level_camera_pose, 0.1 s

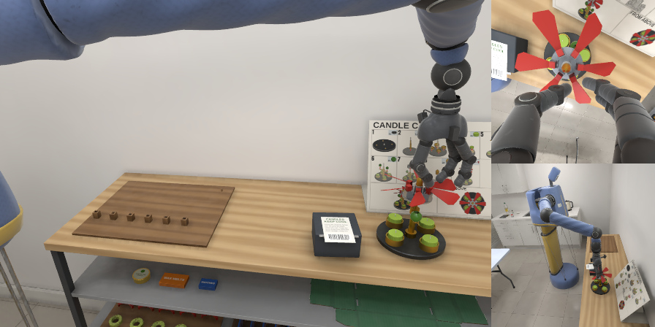R 457 425 795, 4 100 0, 99 -4 12, 31, tips 0 -14 177, 15 25 177, -15 54 178. Base. Camera 638, -2 41 91, 100 5 0
R614606449504600500599496512031t500500500i500500500m500500500 B500500500

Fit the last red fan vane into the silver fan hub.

R614605449504600500599496512032t500499500i500501501
